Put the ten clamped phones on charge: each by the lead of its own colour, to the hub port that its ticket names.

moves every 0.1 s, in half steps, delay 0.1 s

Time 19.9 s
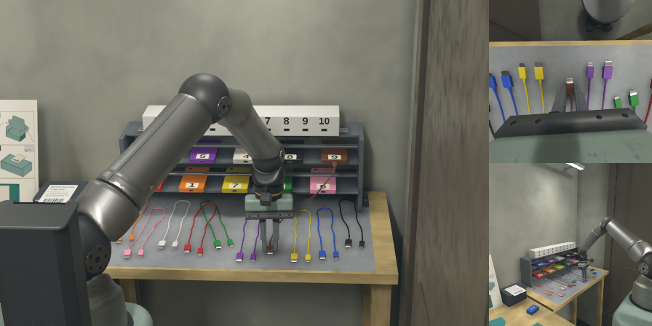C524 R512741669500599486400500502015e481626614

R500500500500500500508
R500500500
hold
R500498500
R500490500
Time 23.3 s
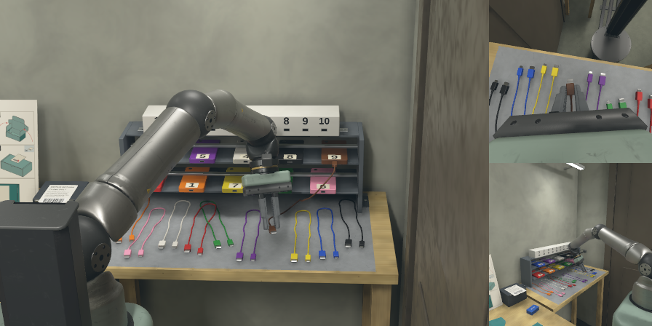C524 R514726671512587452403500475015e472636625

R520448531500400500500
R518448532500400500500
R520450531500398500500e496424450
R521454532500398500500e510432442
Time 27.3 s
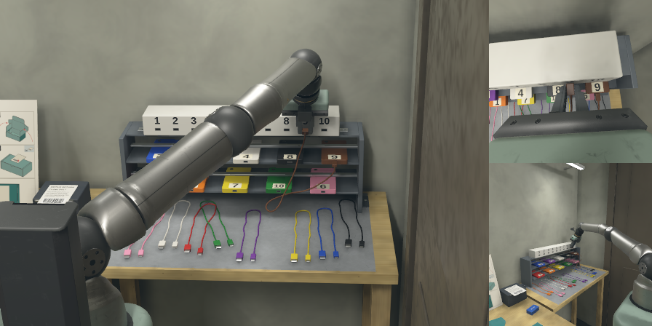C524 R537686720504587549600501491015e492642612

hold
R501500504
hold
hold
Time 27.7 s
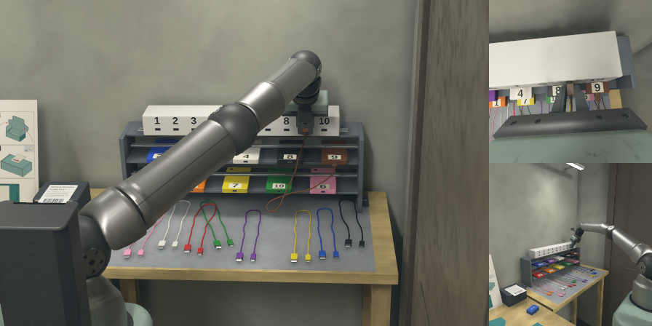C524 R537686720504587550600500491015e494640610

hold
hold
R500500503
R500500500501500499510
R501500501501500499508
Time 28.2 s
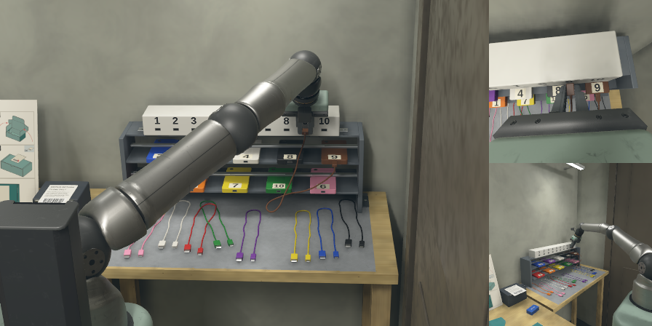C524 R537686720505586550600500491015e494640609

R501498501
R500490497
R498482489500502500497
R493478480499510501500
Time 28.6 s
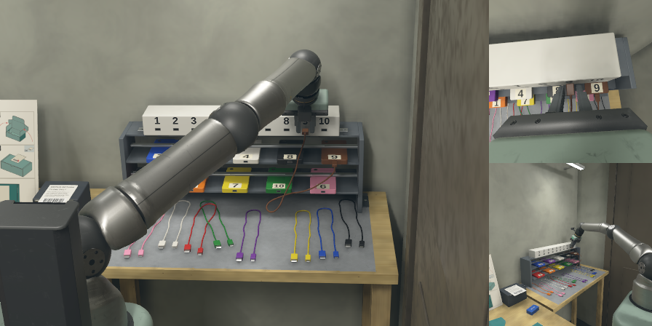C524 R537685719505586551600500491020e494639609

R483482472499524501500
R469504466496550501500
R455530459491572502500e464420481
R448548460491582505500
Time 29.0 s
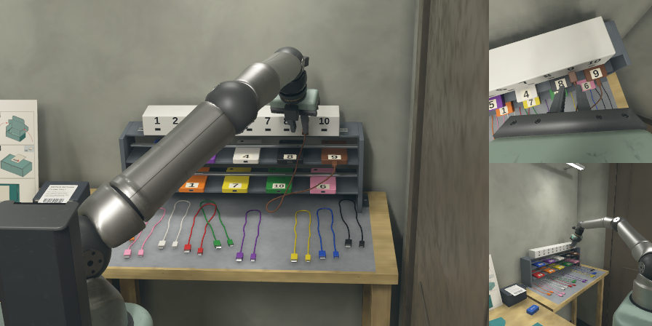C524 R532684713518587545593500463020e494626601

R448556460493588507500
R447556459494594508500
R443558457494598508500
R444560456495598510500e449512548
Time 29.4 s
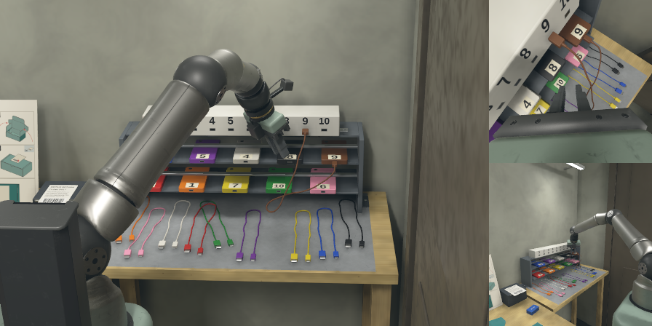C524 R520696704536591521549501413020e480615606

R443562457498598510500e465524545
R443562457501600510500e472528541
R440560457501600510500e478530536
R441562456504598510500e487528528
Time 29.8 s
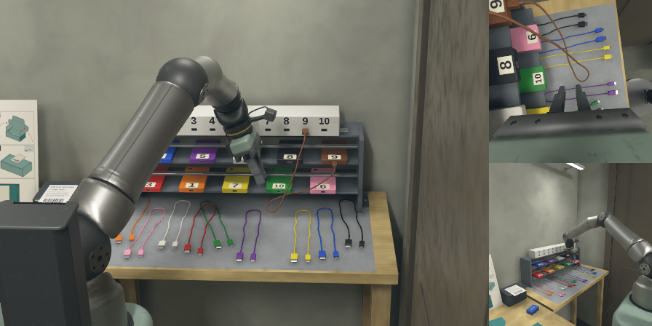C524 R508710694534594492475501403020e471618616

R443560457505598509500e493522517
R443560457507596507500
R444560459507594507500
R456556466507576505500
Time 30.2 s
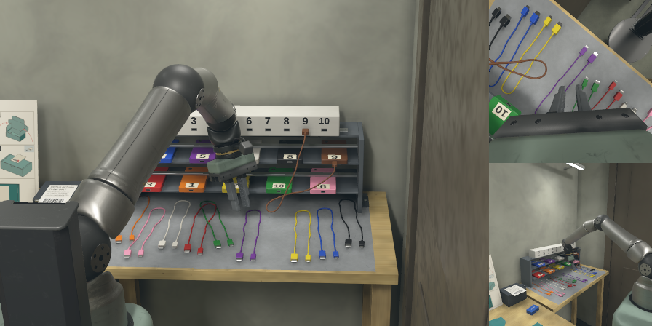C524 R495723684516596477416501445020e469623620

R469552477505554503500
R481540488504530502500
R493526495501512501500
R500512500500502500500
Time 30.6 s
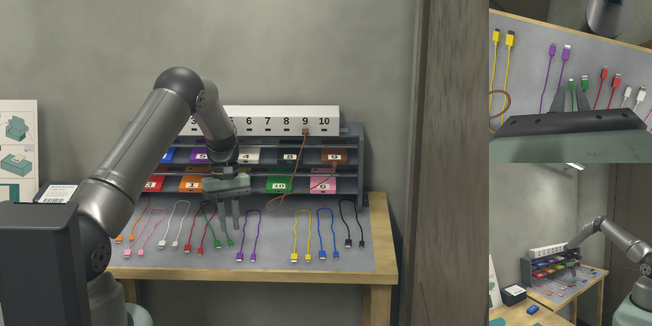C524 R489733680505597476402500478020e469624621

hold
hold
R497516500500502500500
R497530500e508518506
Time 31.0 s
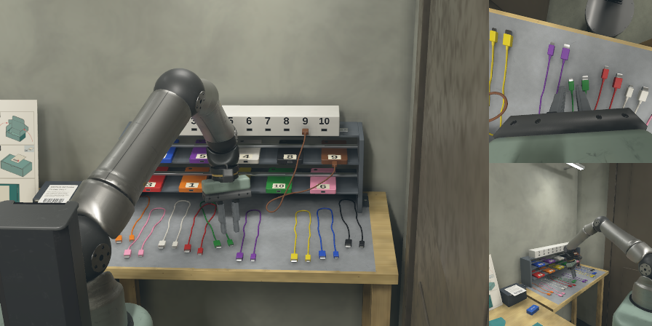C524 R489734680505597476402500479020e469625622

R499532501500502500500
R501524501
R499516499
R500506500500500500480
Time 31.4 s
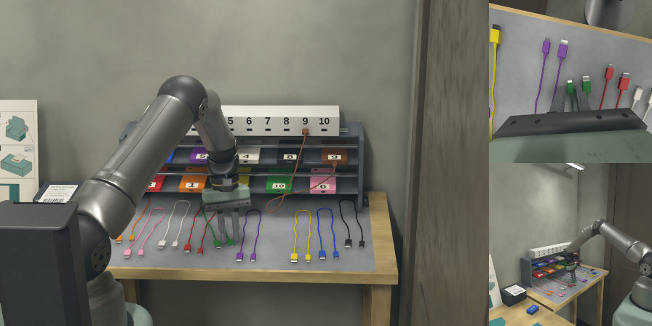C524 R488741680505597476402500480020e470629623

hold
R500500500
hold
R500498500
R500490500
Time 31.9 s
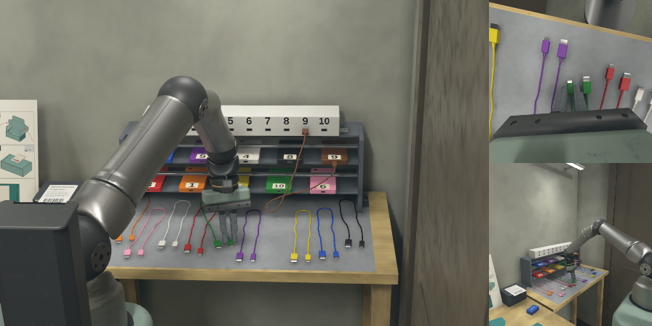C524 R488741680505597476402500480011e470630623

R500478500500498500500
R503458500500492500500
R507442502500482500500
R515428508500460500500
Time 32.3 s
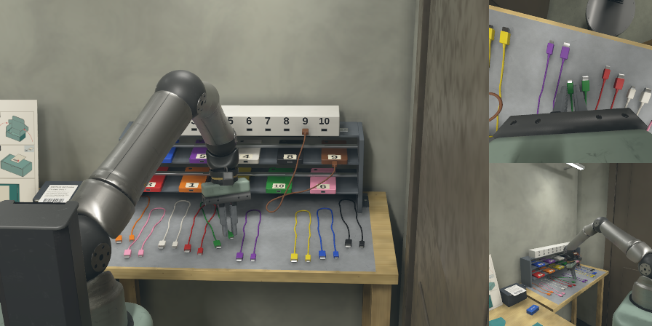C524 R489734680506597477403500475011e469626622

R523420514500436500500e503462473
R530418519500416500500e509462468
R536422519500406500500e512462465
R537438520500402500500e516468467
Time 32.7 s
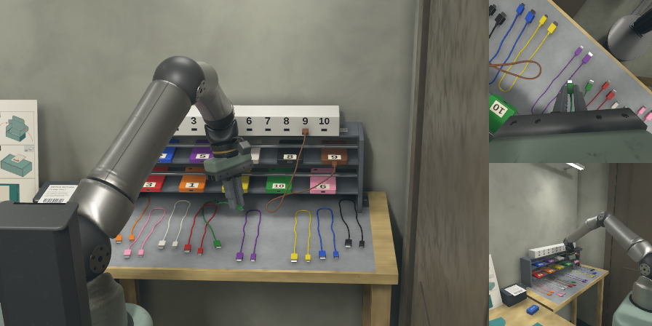C524 R495717683517597483429500430011e470618616

R537460520500400500500e523478469
R536482522500400500500e530490470
R536494522500400500500e538498471
R537502520500400500500e546506470
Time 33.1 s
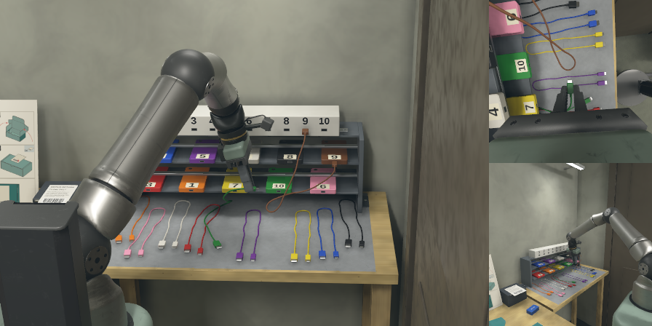C524 R503709688524597500497500400011e475612609

R537506520500400500500e553516469
R536516522500400500500e560532471
R536526522500400500500e564546472
R536536522500402500500e566562478
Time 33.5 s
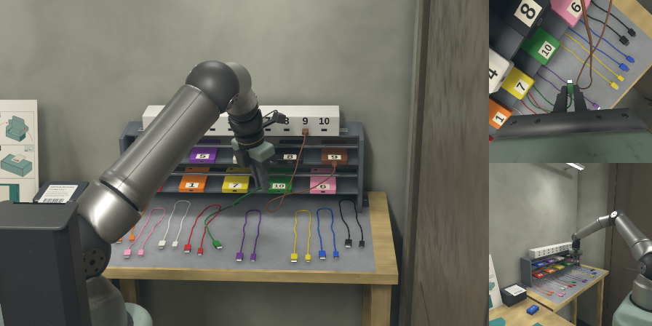C524 R511712693518597516568500426011e486616602

R536540522500406500500e562574485
R530538524501422499500e545574497
R521532527501444499500
R511522530500470500500
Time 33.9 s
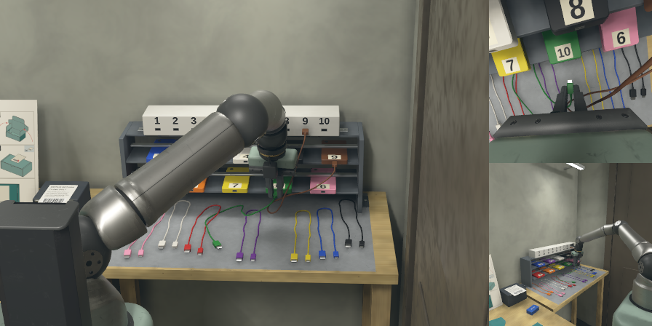C524 R518720698504597524598500481011e499632599

R505516533500488500500
R501510526
R501504516
R501502507
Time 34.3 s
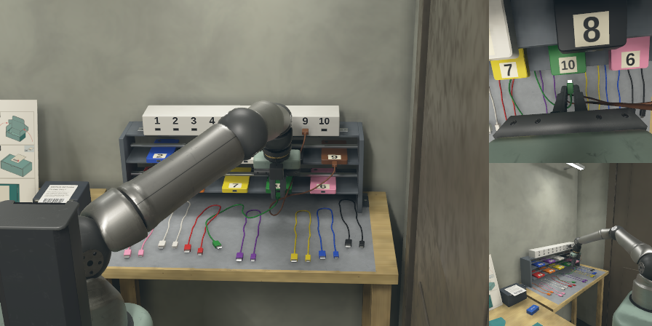C524 R519723704502597524600500491011e499640604

hold
hold
hold
R500498503
R501498504503500500500
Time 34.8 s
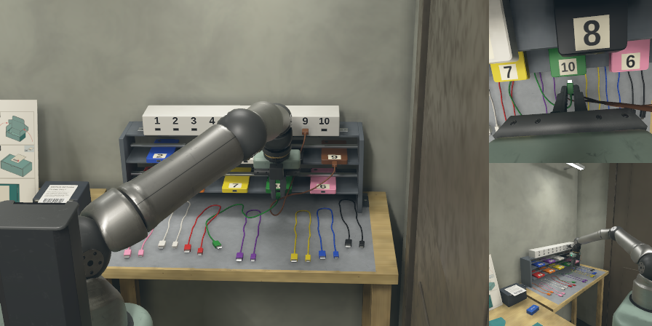C524 R519723704502597524600500490011e498641605

R501500507
R501500507
R499500511
R501500513
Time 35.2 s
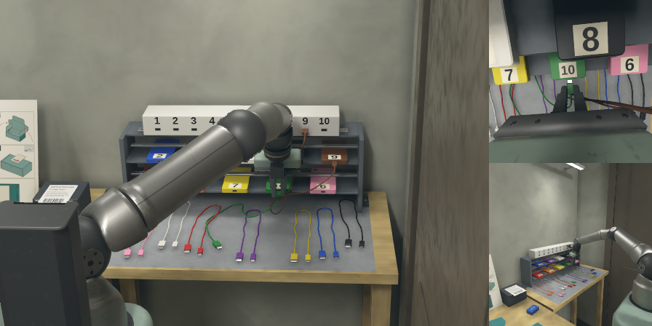C524 R519723706502597525600500491011e498642606

R502500517
R502500523
R503500524
R504500523
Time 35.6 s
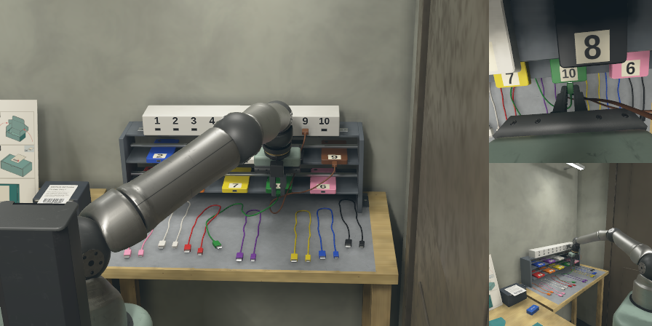C524 R519723708502597524600501491011e496644609

hold
R503500519
R502500511
R503500506
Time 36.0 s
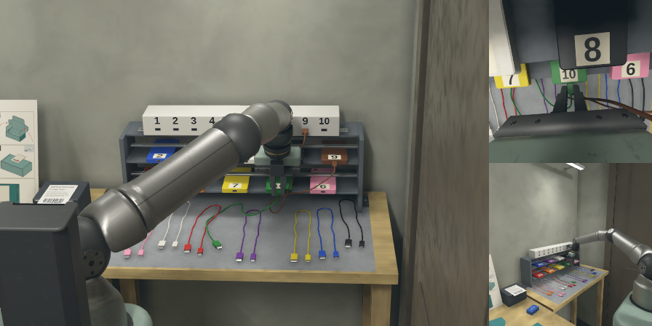C524 R519723708501597523600501491011e496645610

R501500504
hold
hold
R500500503
R500500500501500499510
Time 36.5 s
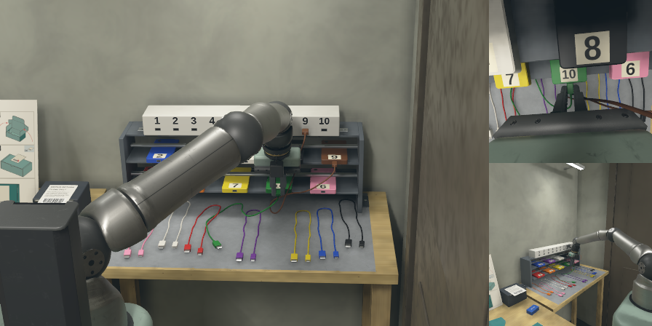C524 R519723708502597525600500491011e496644608

R501500501501500499508
R500498500
R499490496
R499480490
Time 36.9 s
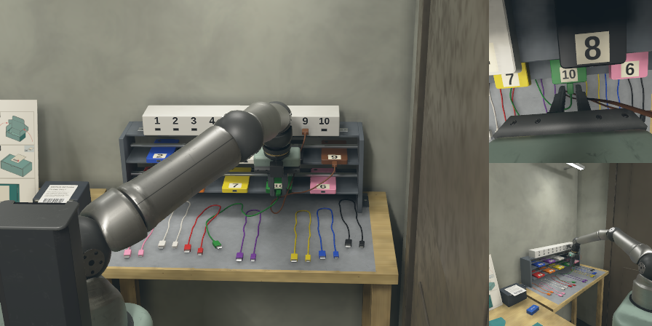C524 R519723708503597525600500491019e497643608

R499468474
R496462460500504500504e516454458
R486468451499520501500
R474484450499540501500
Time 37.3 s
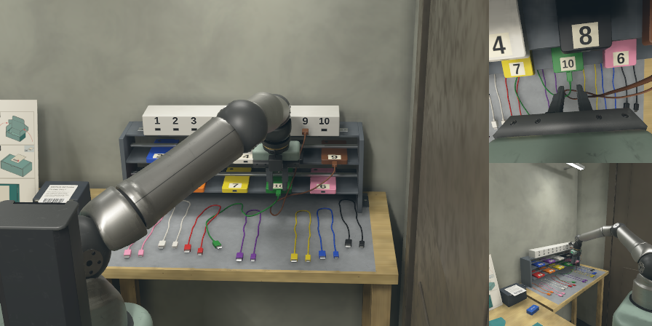C524 R519716701504597526599500487023e499636602

R463502458496566501500
R456514466494586503500
R450520475496596504500e443458529
R450520475497600503500e444472534
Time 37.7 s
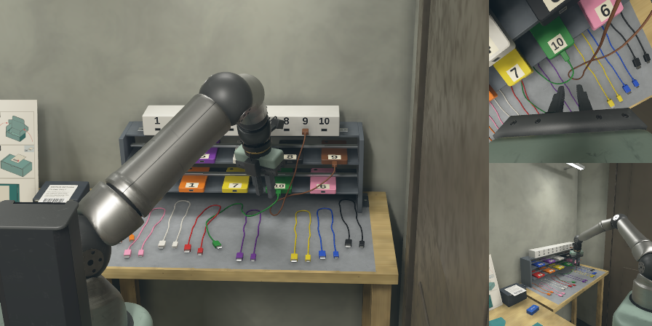C524 R510717692514597518578500438023e492621600

R453522475498600504500
R452522476497602505500
R452520476498602507500
R449522476500600506500e463496528
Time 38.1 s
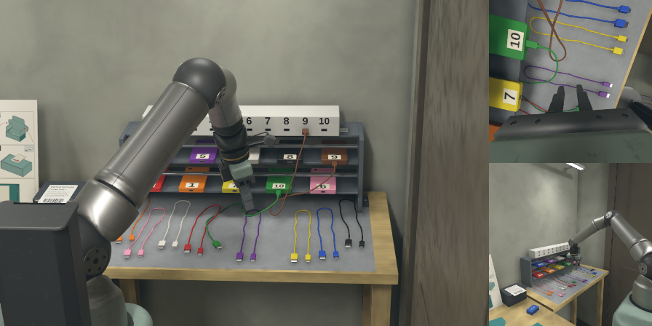C524 R499721687519598502513500401023e480616608

R450522475501600504500e469498522
R452522476501600504500e471500518
R452522476501598504500e472498514
R453522478503594503500e477496513
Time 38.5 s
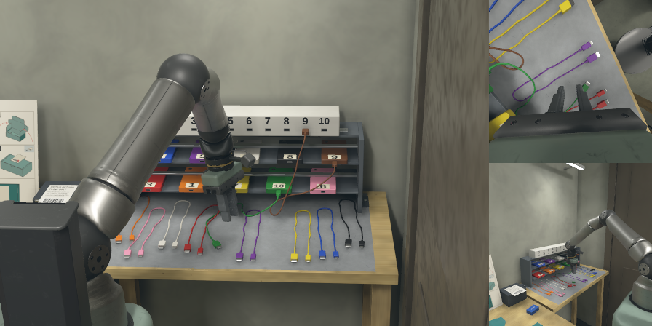C524 R488726681512599491440500420023e472616613

R463528482503576503500
R475532487503552503500
R488528492501528501500
R495520497
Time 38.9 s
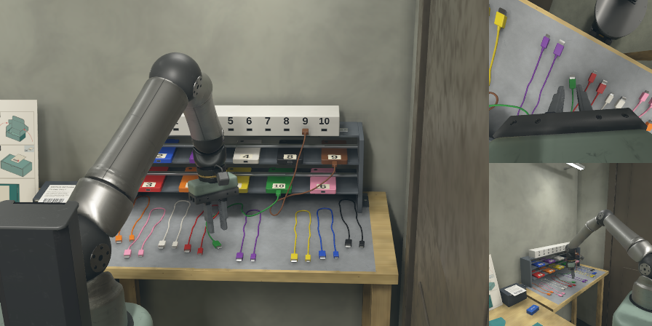C524 R481732678505599488409500459023e468616616

hold
hold
hold
hold
R500516500499502499500
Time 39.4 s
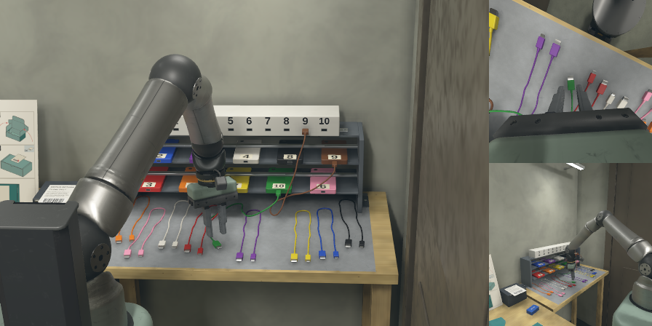C524 R481734678505599488408500460023e468617617

R497532500499504499500
R497534500
R500526500
R500514500
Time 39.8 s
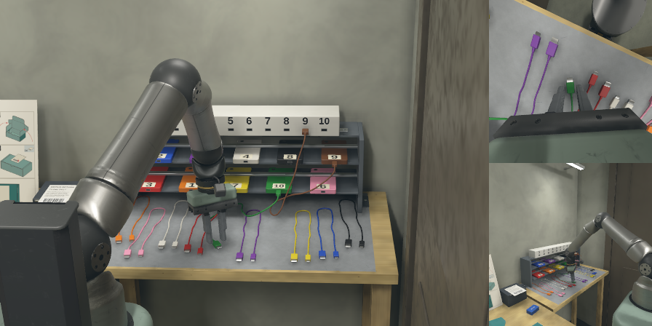C524 R480739678505599487408500462023e468620619

R500506500500500500477
R500500500
hold
hold
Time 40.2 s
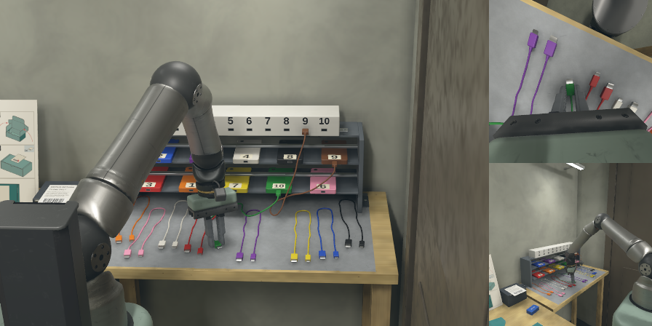C524 R480741678505599487408500462015e468621620

R500498500
R503488495
R505480488
R511480471500502500500e510476478
R516486458e513474472
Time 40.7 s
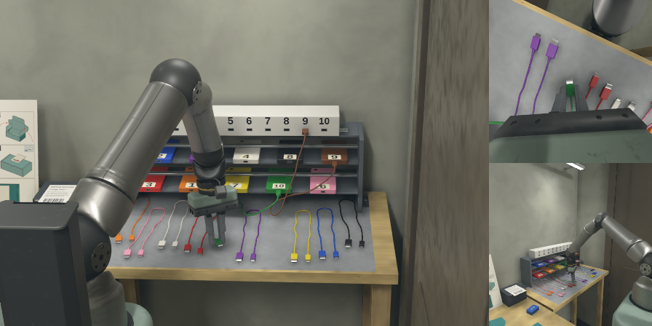C524 R481739676505599488408500462015e468619618

R515500460e512484481
R511516471
R507520483
R503516492
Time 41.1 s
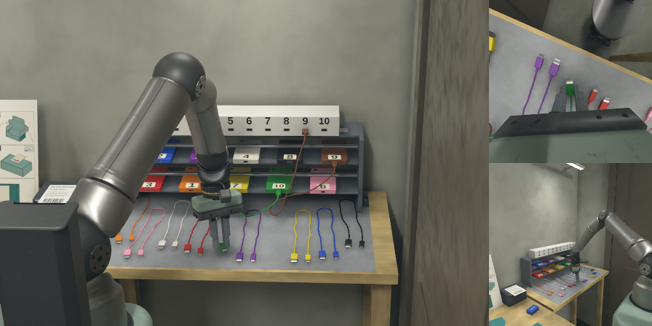C524 R484739668505599487407500463015e470615614

hold
R500504500500500500510
R500500500500500500508
hold
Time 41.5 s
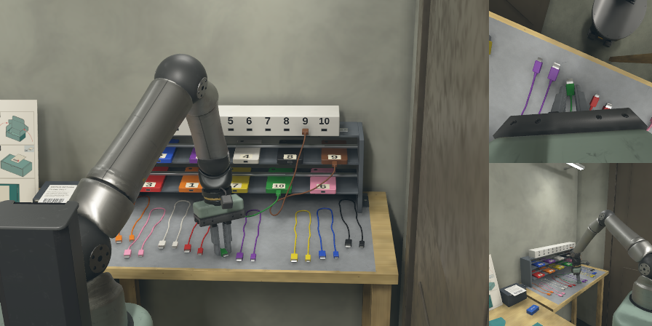C524 R484741667505599487407500463025e471616615

hold
R500498500
R500488500499500499500
R500476500492500497500
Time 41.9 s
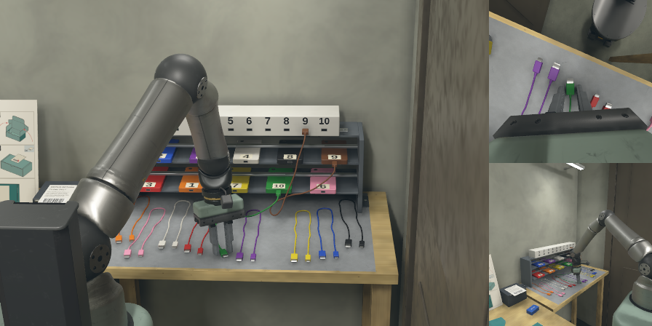C524 R484741667505599487407500463023e471616615

R501472499467500487500
R501472499443500479500
R497478500439500474500e451578571
R500484497447500477500
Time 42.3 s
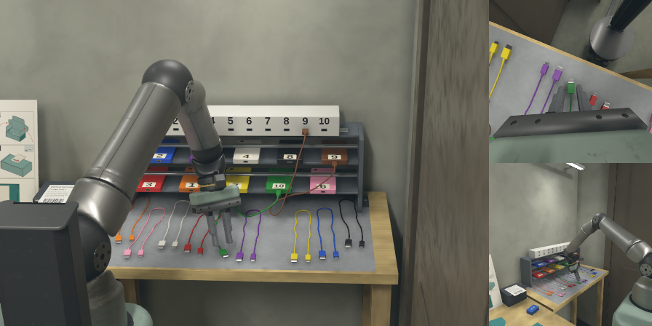C524 R484735667516590460407500463023e464621621

R501492499468500486500
hold
hold
hold
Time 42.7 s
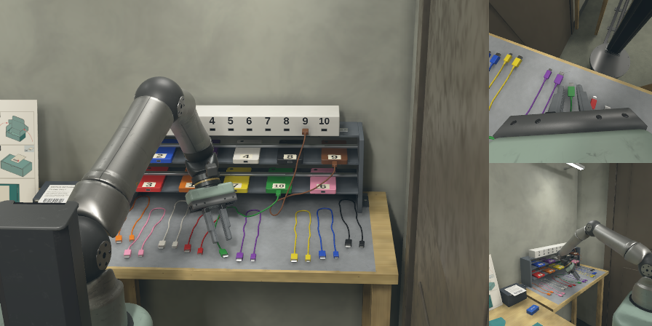C524 R485733667523579443407501463023e458632630

hold
hold
R500516500501510501500
R500532500501518501500
R501534499501512501500
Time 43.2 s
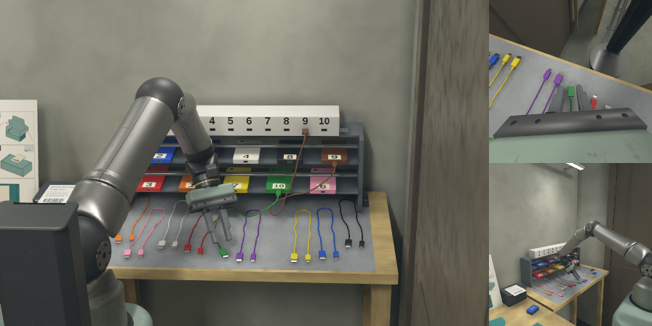C524 R484734667521579443406500466023e459633630

R499526499500504500500
R500514500
R501506501500500500477
R500500500
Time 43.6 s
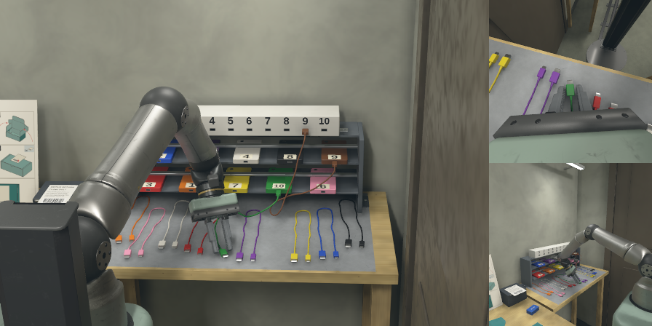C524 R485740667518579442404500471023e460638631

hold
hold
R500498500
R500490500
R501478501
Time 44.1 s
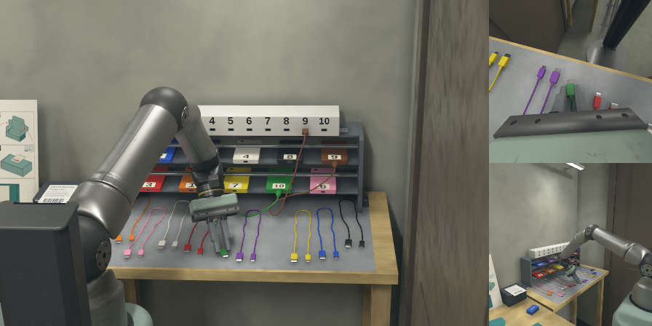C524 R485740667518579442404500471015e460638631

R505460503500494500500
R512444508500484500500
R530430519500462500500
R548424530500440500500e493446477
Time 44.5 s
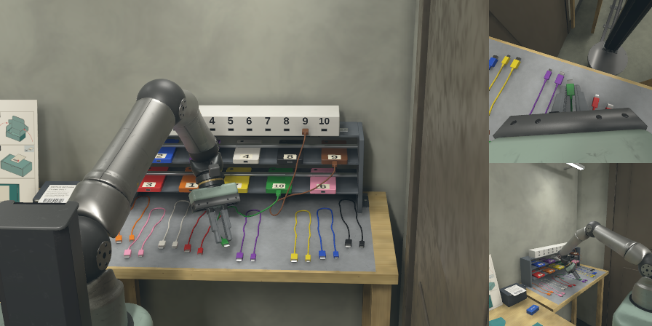C524 R486732668521580443406500465015e459632629

R563422537500422500500e496438469
R573422542499410499500e496430460
R574430546500406497500e504430453
R575440548501404499500
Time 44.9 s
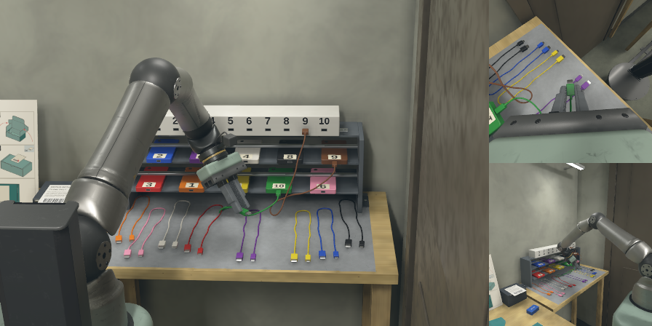C524 R499715676548579463440500420015e457618623

R578452548500402500500
R578458548500402500500
R578462548500402500500
R577462547501404501500e570478432
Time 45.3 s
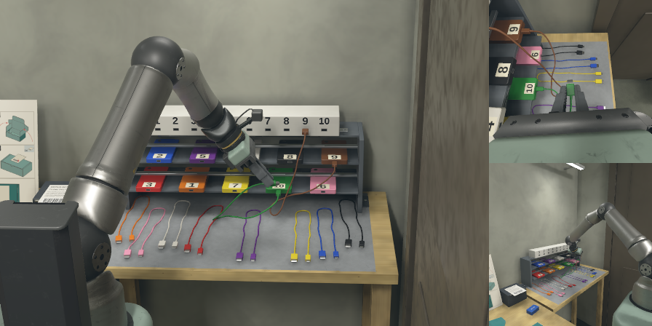C524 R516703686561579506510500400015e462606611

R567464542501414501500e586496431
R562466536501426501500e594516434
R555466534501432501500e606538435
R555464534503434500500e614562433
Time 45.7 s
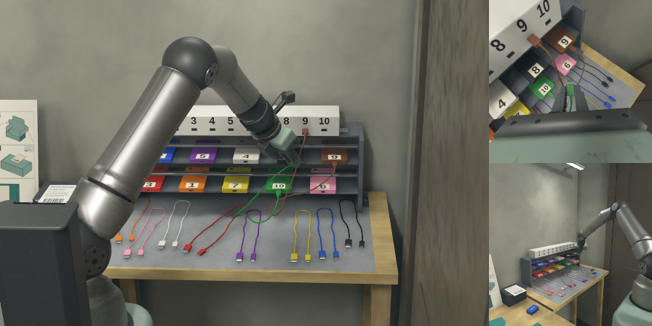C524 R531695696544580541569499427015e479604596

R555462531503436500500e612586442
R553464533501438501500e597604464
R549468537501444501500e569610500
R540480539501454501500
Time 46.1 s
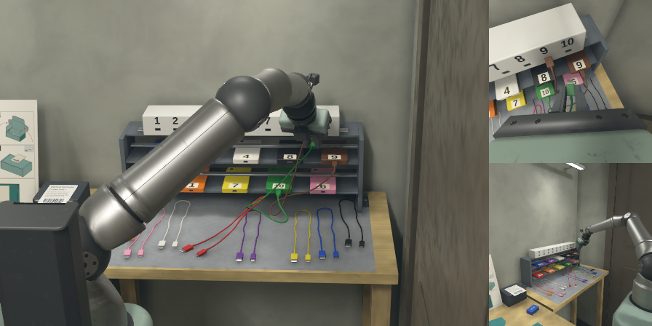C524 R542687703519579558595499469015e502622585

R523498538501474501500
R509508535501490499500
R503508524
R501506513
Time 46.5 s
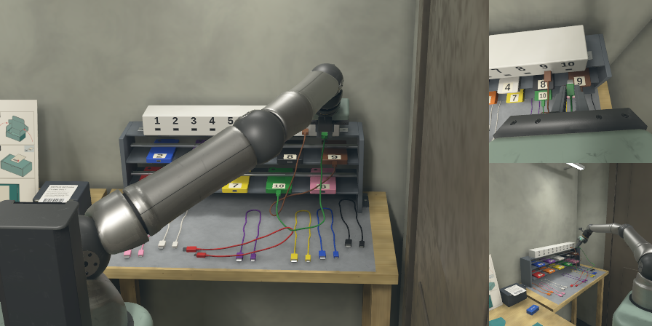C524 R548685711505579561600500491015e505638594

R501502507
hold
hold
hold
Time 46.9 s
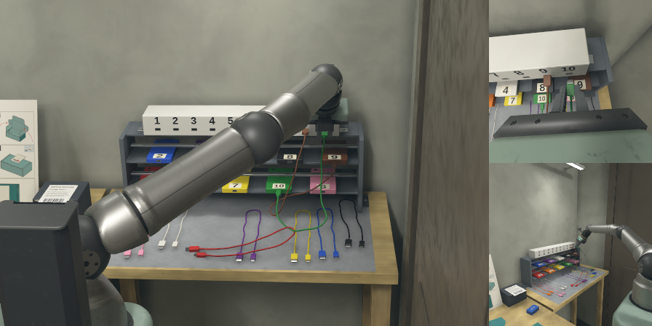C524 R548686713506579561600500491015e504639596

hold
hold
hold
hold
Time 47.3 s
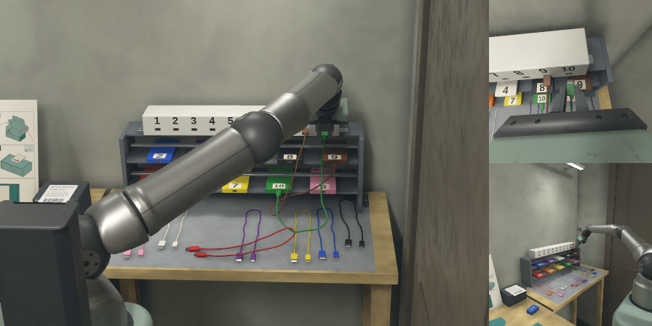C524 R548686713506579561600500491015e504639596

hold
R502500509
R502500517
R499502517
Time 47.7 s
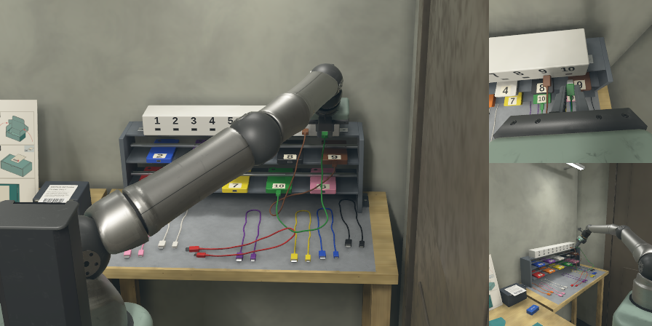C524 R549685713506579562600500491015e504640597

R499500511
R504498513
R502500517
R502500520
